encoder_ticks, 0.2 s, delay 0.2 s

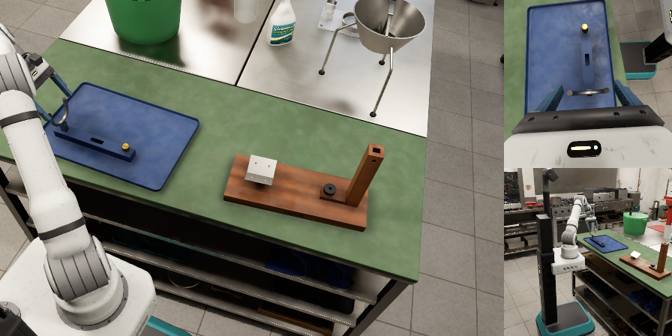R joints -51 44 74 -22 88 144, 472 383 143, 3 -56 -83, -100 -6 0, 97. Torso joints 495. Base. Camera -197 -409 1124, 58 16 -80, 38 -92 10
1463,2554,2895,1799,3047,3687,97,495,0,0,2048

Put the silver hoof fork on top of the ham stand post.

1464,2562,2901,1801,3035,3696,97,495,0,0,2048
